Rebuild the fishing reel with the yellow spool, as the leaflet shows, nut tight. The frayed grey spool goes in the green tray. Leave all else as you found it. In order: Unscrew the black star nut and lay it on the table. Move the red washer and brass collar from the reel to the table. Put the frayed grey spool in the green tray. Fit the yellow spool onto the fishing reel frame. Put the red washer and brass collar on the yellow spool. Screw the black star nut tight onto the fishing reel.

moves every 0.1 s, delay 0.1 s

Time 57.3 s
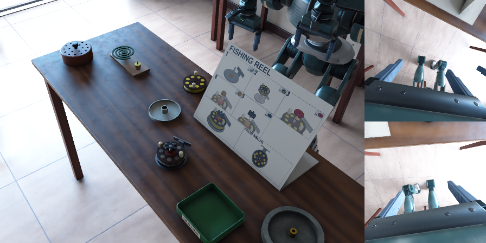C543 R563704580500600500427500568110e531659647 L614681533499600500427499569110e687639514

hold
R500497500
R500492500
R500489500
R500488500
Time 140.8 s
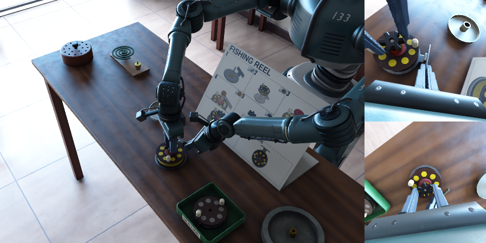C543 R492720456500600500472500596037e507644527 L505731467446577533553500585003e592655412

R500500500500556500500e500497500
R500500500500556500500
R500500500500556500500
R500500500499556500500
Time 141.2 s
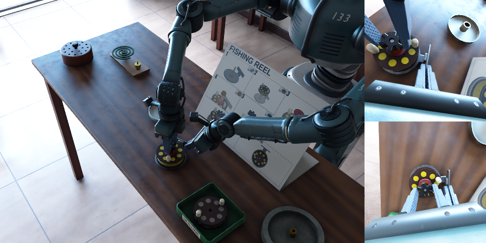C543 R492720456500600500551500586037e507644526 L505731467446577533553500585003e592655412

R500500500499556500500
R500500500500556500500
R500500500499556500500
R500500500499556500500
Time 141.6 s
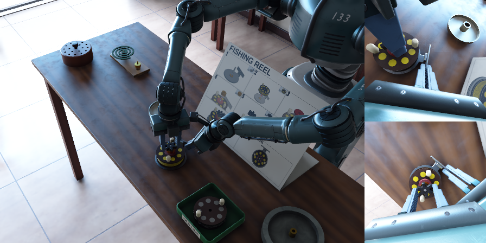C543 R492720456500600501598500520037e507644526 L505731467446577534553500585003e592655412

R500500500500556500500e500497499
R500500500500556500500
R500500500499556500500
R500500500499556500500
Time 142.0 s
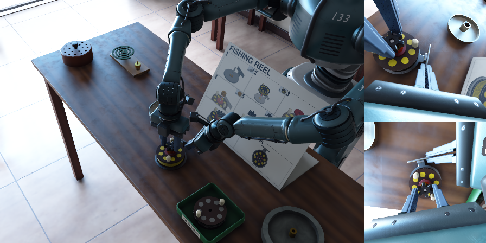C543 R492720456500600500581500441037e507643526 L505731467446577534553500585003e592655412

R500500500500556500500
R500500500500556500500
R500500500499556500500
R500500500499556500500
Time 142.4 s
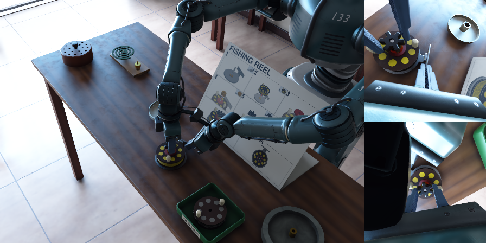C543 R492721456500600501511501401037e507644526 L505731467446577533553500585003e592655412

R500500500499556500500e499497499
R500500500499556500500
R500500500499555500500
R500500500499551500500
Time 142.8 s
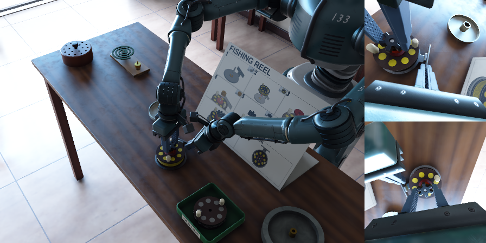C543 R492721456500600501434500425037e507643526 L505731467445577533553500585003e592655412

R500500500499545500500
R500500499499528500500
hold
hold
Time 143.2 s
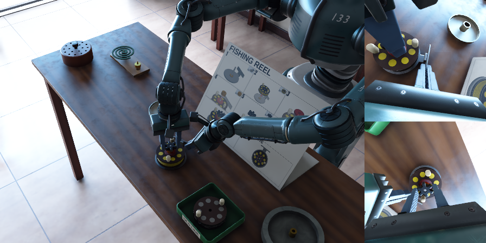C543 R492721456500600501403500477037e507643526 L505731467446577534553500585003e592655412

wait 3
R500499499
hold
hold
R500499499499500500513
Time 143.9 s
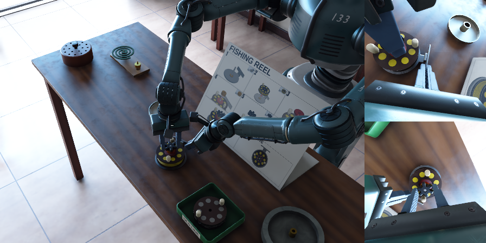C543 R492721456500600501402500478037e507643526 L505731467445577533552500585003e592655412

hold
hold
hold
R500501501500491500500
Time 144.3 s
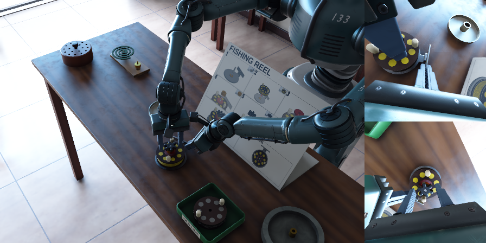C543 R492720455500600500402500478050e507643526 L505731467445577533553500585003e592655412

R500501501500473500500
R500500500500458501500
R500500500500449501500
R500500500500445500500
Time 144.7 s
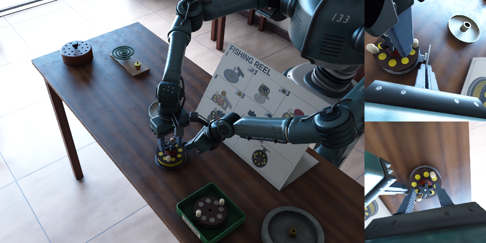C543 R492720456500600500422500438050e507643526 L505731467445577533552500585003e592655412

R500500500501444500500
R500500500500444500500
R500500500500444500500
R500500500500445501500
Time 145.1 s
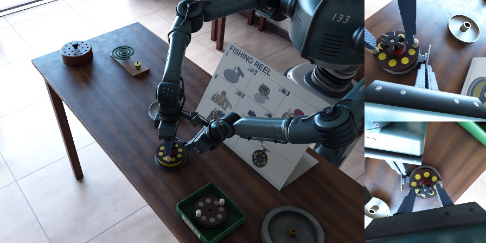C543 R492720456500600500493500400050e507644526 L505731467445577533553500585003e592655412

R500500500500445501500
R500500500500444500500e500496499
R500500500500444500500
R500499499500444500500
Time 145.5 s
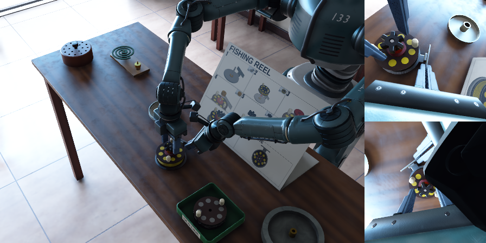C543 R492720456500600500569500427050e507643526 L505731467445577533553500585003e592655412

R500500500500444500500
R500500500500444500500
R500500500500444500500
R500500500500444500500
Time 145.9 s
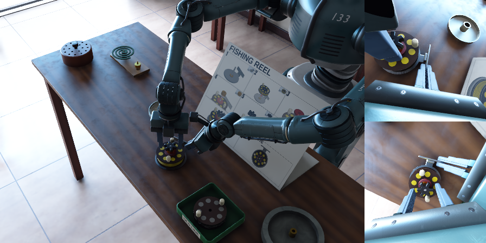C543 R492720456500600500600500502050e507643526 L505731467445577533553500585003e592655412

R500500500500444500500
R500500500500445501500
R500500500500445501500
R500500500500444500500
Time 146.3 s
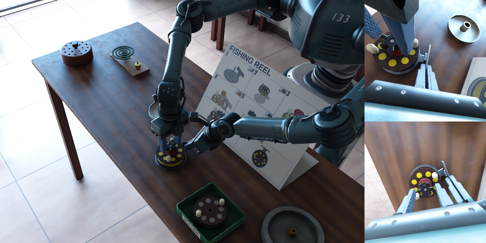C543 R492720455500600500567500575050e507644526 L505731467445577533553500585003e592655412

R500500501500444500500
R499500501500444500500
R500500500500444500500
R500500499501447500500
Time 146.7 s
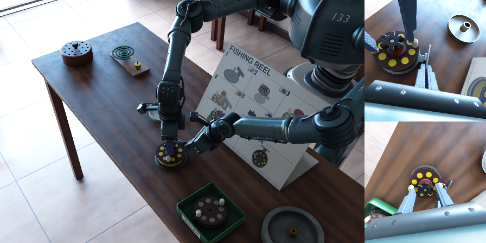C543 R492720456500600500489500599050e507644527 L505731467445577533553500585003e592655412

R500500500501451500500
R500500500500464500500
R500501500499483500500
hold
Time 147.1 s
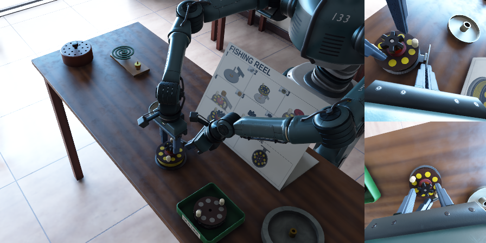C543 R492720456500600500434500575050e507645526 L505731467445577533553500585003e592655412

R500500500
hold
R500500500500500500460
R500500500500500500460
R500500500501500500460
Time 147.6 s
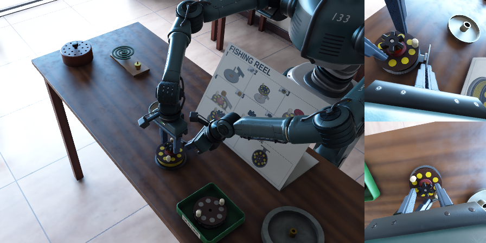C543 R492720456500600500433501574044e507645527 L505731467445577533553500585003e592655412

R500500500501500500460
R500500500500500500500
hold
R500500500500510500500
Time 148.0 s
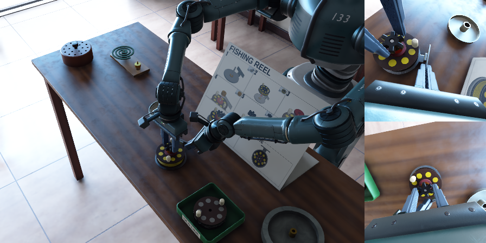C543 R492720456500600500433500575037e507645526 L505731467445577533552500585003e592655412

R500500500500528500500e500496498
R500500500500542500500
R500500500500551500500
R500500500500555500500
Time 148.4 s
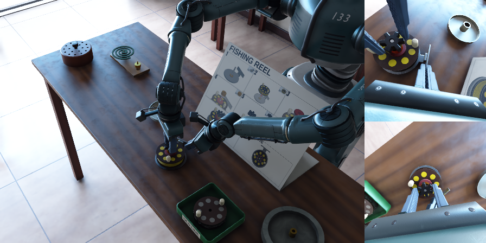C543 R492720456500600500473500596037e507644526 L505731467445577533553500585003e592655412

R500500500500556500500
R500500500500555500500
R500500499500555499500
R500500499500556499500
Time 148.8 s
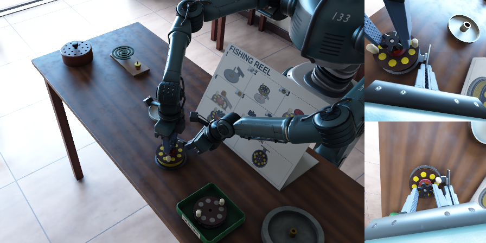C543 R492720456500600500552500585037e507644526 L505731467445577533553500585003e592655412

R500500499499556500500
R500500499499556500500
R500500499499556499500
R500500499499556500500
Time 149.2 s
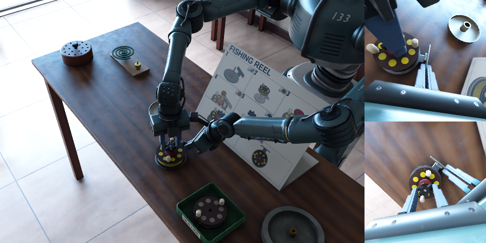C543 R492721456500600501598500519037e507644526 L505731467445577533553500585003e592655412

R500500499499556500500e500497501
R500500499499556500500
R500500499499556500500
R500500500499556500500
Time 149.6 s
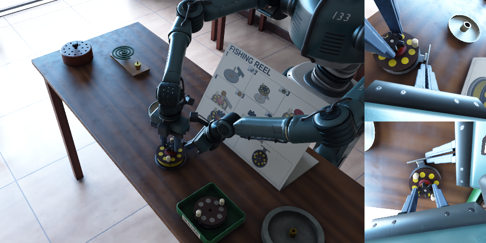C543 R492721456500600501580501440037e508644526 L505731467445577533552500585003e592655412

R500500500499556500500
R500500500499556500500
R500500500499556500500
R500500500499556500500e499496502
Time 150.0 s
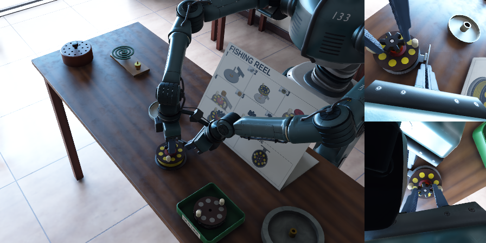C543 R492721456500600501510501400037e508644526 L505731467445577533552500585003e592655412

R500500500499556501500
R500500500499556501500
R499500499499556500500
R499500499499553500500
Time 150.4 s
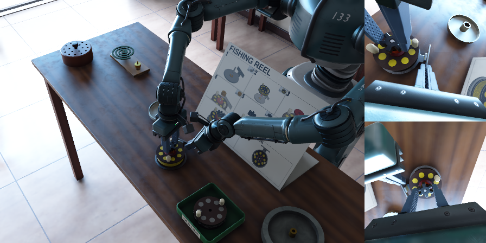C543 R492721456500600500433501426037e507643526 L505731467445577533553501585003e592655412

R500500500500549501500
R500500500500536501500
R500500500500517501500
hold
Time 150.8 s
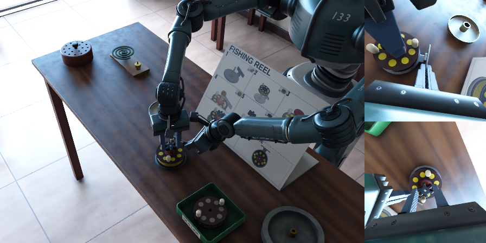C543 R492721456500600500403500478037e507643526 L505731467445577534553500585003e592655412

hold
R500500500500500500513
hold
hold
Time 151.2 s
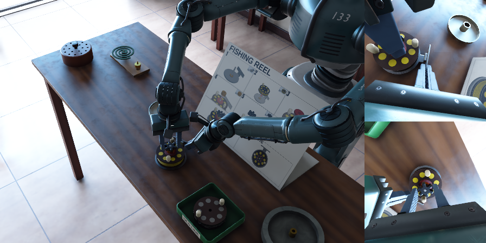C543 R492721456501600500402501479039e507643526 L505731467445577534553500585003e592655412

hold
R499500500500497501500
R500500500500481501500
R500500500500463500500
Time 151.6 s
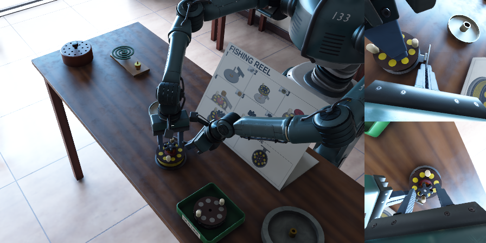C543 R492721456500600500403500474050e507643526 L505731467446577533553500585003e592655412

R500500500500452500500
R500500500500447500500
R500500500500445500500
R500500500500444500500
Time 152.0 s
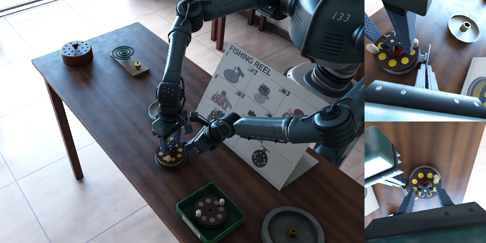C543 R492721456500600500445500417050e507643526 L505731467445577533553500585003e592655412

R500500500500444500500
R500500500500444500500
R500500500500444501500
R500500500500444501500
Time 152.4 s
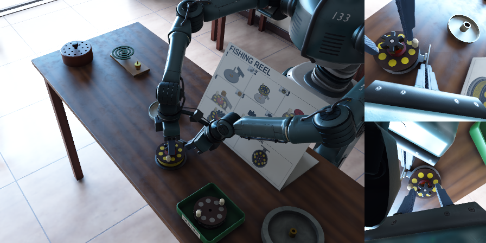C543 R492721456500600500524500403050e507644526 L505731467445577533553500585003e592655412

R500500500500445500500
R500501500500445500500
R500501500500444500500
R500500500500444500500
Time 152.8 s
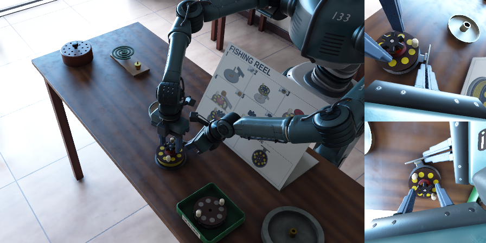C543 R492721456500600500588500452050e507644526 L505731467445577533553500585003e592655412

R500499500500444500500
R500500500500444500500e500496500
R500500500500444501500
R500500499500444501500
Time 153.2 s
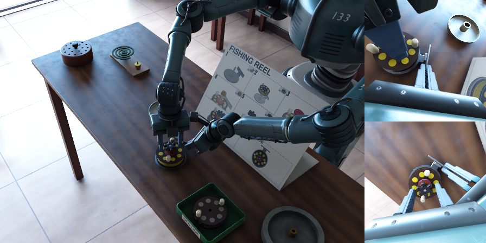C543 R492721456500600500594500533050e507644526 L505731467445577533553500585003e592655412

R500500500500444500500
R500500500500445500500
R500500500500445500500
R500500500501444500500
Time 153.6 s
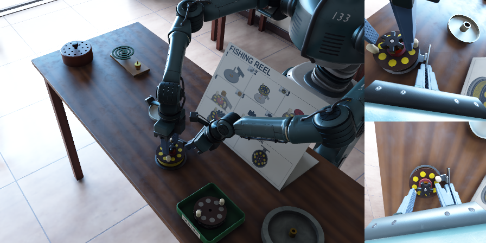C543 R492721456500600500540500592050e507644526 L505731467445577533553500585003e592655412

R500500500501444501500
R500500500500445500500
R500500500500448500500
R500500500500455500500
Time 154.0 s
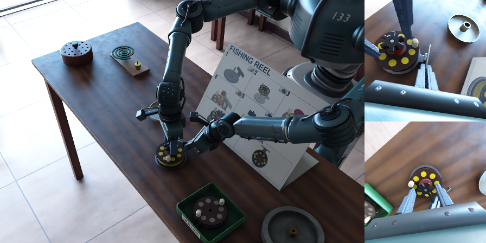C543 R492721456500600500460500592050e507644526 L505731467445577533553500585003e592655412

R500500500500473500500
hold
R500500500500499500500
hold
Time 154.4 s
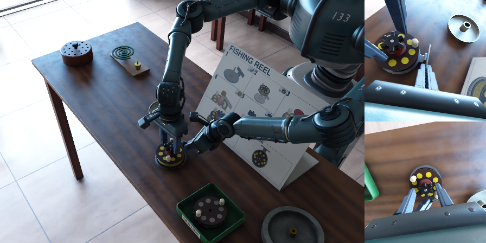C543 R492721456500600500432500574050e507644526 L505731467446577533553500585003e592655412

R500500500500500500460
R500500500500500500460
R500500500500500500460
R500500500500500500490
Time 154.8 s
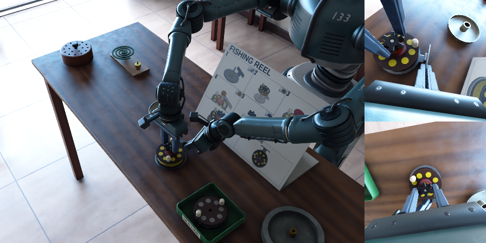C543 R492721456500600500432500574038e507644526 L505731467445577533553500585003e592655412

R500500500500504500490
R500500500500520500490
R500500500500538500500
R500500500500549500500
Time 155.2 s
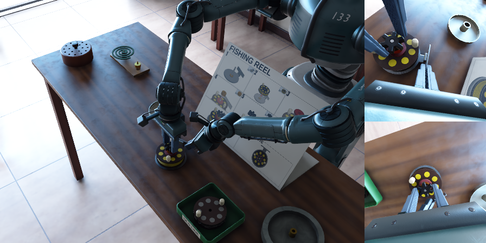C543 R492721456500600500448500586037e507644526 L505731467445577533553500585003e592655412

R501500499500553500500
R501500499500555500500e500497498
R501500500499556500500
R500500500499556500500
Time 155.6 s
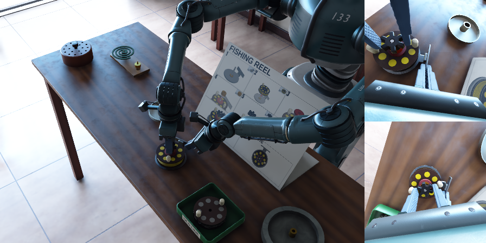C543 R492721456500600500525500597037e507644526 L505731467445577533552500585003e592655412

R500500500499556500500
R500500499499556500500
R500500499499556500500
R500500499499556500500
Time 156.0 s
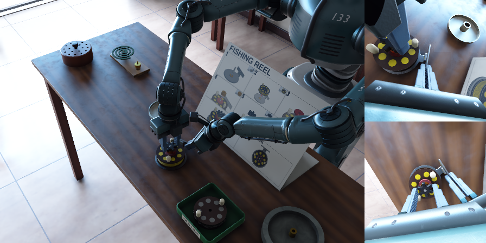C543 R492721456500600501588500547037e507644526 L505731467445577533552500585003e592655412

R500500500499556500500
R500500500499556500500
R500500500499556500500
R500500500499556500500e499497499
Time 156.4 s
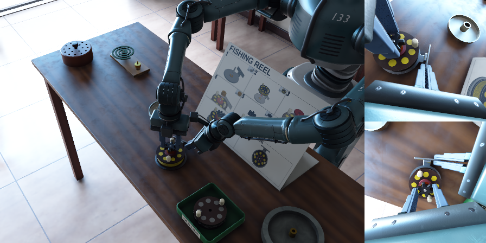C543 R492721456500600501594500466037e507644526 L505731467445577533552500585003e592655412

R500500500499556500500
R500500500500556500500
R500500500500556500500
R500500500499556500500
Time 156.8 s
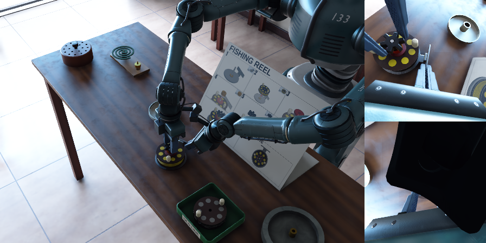C543 R492721456500600500539500408037e507643526 L505731467445577533553500585003e592655412

R500500500500555500500
R500500500500552500500
R500500500499549500500
R500500500500543500500
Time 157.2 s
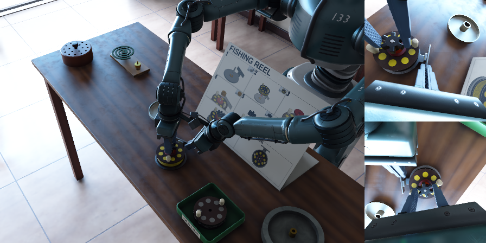C543 R492721456500600500462500407037e507644526 L505731467446577534553500585003e592655412

R500500499500537500500
R500500499500530500500
R500500499499524500500
R500500499499515500500
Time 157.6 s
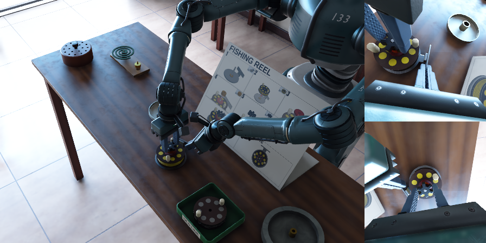C543 R492721456500600501424500435037e507644526 L506731467446577534554500584003e592655412

R500500499499508500500
hold
hold
R500500499500503500518 L498500501501498500519
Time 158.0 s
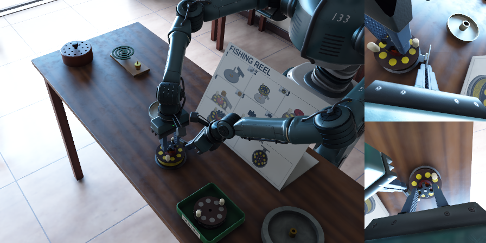C543 R492721456500600500420500440037e507644526 L506731467446577534554500584004e592655412

hold
hold
hold
R500499500
